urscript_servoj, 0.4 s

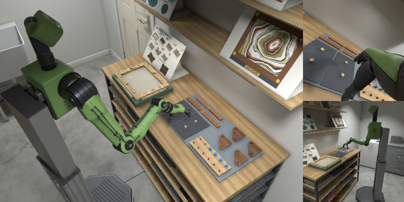R joints 7 22 99 -67 31, 536 -341 137, 10 -8 -99, 89 -43 12, 96, tips 15 -12 123, 21 106 124, 4 106 125, -13 107 122. Torso joints 899. Base. Camera -316 -947 1294, 52 50 -70, 65 -76 -6
servoj([0.1159, 0.3897, 1.7235, -1.1692, 0.5340])
rq_move(0)
set_thumb([0.015, -0.012, 0.123])
set_index([0.021, 0.106, 0.124])
set_middle([0.004, 0.106, 0.125])
set_ring([-0.013, 0.107, 0.122])
set_torso([0.899])
set_base([0.000, 0.000, 0.0000])

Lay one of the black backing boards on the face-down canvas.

servoj([0.3964, 0.2661, 1.5263, -1.3301, 0.4097])
set_base([0.000, 0.000, -0.0002])
